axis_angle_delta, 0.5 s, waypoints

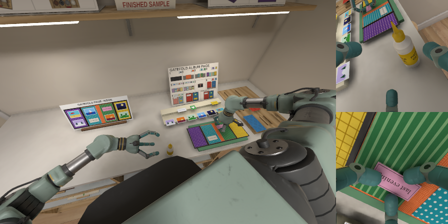R 304 -584 19, -3 -9 -100, 26 96 -9, 31, tips 0 -23 132, 21 11 133, -21 11 133. L 359 -106 119, -28 -88 -38, -96 28 6, 86, tips 0 51 146, 44 -25 147, -45 -26 147. Base. Head -29 49. Camera 94 -40 684, 58 -31 -75, -48 -88 0

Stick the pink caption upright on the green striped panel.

right position: 0.0 0.1 0.4; rotation: 0.14 -0.98 -0.17 0.1; gripper: 1.7; thumb: 0.0 -0.1 0.0; index: -0.4 -0.1 -0.2; middle: 0.4 -0.1 -0.2
left position: 0.0 0.0 0.0; gripper: 8.6; thumb: 0.0 0.0 0.0; index: 0.0 0.0 0.0; middle: 0.0 0.0 0.0
base: 0.0 0.0 0.0
